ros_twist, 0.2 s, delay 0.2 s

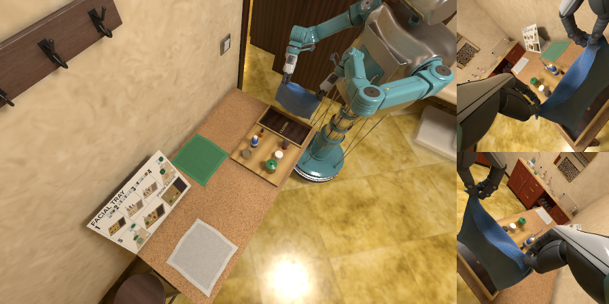R 466 -98 315, 0 0 -100, 59 81 0, 0, tips 20 42 123, 22 57 126, 4 53 124. L 338 45 315, 0 0 -100, -87 -50 0, 0, tips 15 -44 123, 22 -58 126, 2 -51 123. Base. Camera 991 701 1223, -12 -45 -89, -97 24 1

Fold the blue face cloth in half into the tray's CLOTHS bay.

right_twist: {linear: {x: 0.001, y: 0.001, z: -0.069}, angular: {x: 0.00, y: 0.00, z: 0.00}}
right_gripper: {position: 0.000}
right_thumb: {thumb_x: 0.000, thumb_y: 0.000, thumb_z: 0.000}
right_index: {index_x: 0.000, index_y: 0.000, index_z: 0.000}
right_middle: {middle_x: 0.000, middle_y: 0.000, middle_z: 0.000}
left_twist: {linear: {x: -0.004, y: 0.000, z: -0.072}, angular: {x: 0.00, y: 0.00, z: 0.00}}
left_gripper: {position: 0.000}
left_thumb: {thumb_x: 0.000, thumb_y: 0.000, thumb_z: 0.000}
left_index: {index_x: 0.000, index_y: 0.000, index_z: 0.000}
left_middle: {middle_x: 0.000, middle_y: 0.000, middle_z: 0.000}
cmd_vel: {linear: {x: 0.000, y: 0.000}, angular: {z: 0.00}}
